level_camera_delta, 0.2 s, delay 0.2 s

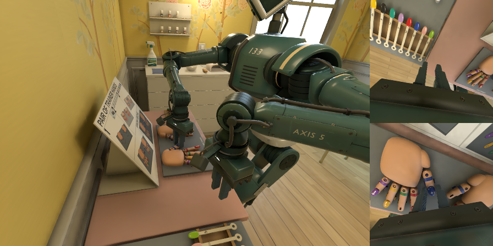R -6 454 608, 0 100 1, -72 -1 70, 24. L 100 345 284, 0 100 1, -43 -1 90, 21. Base. Camera 488, 2 50 87, 100 -4 0

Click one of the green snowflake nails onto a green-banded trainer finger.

R500484502500500500500 L500500500
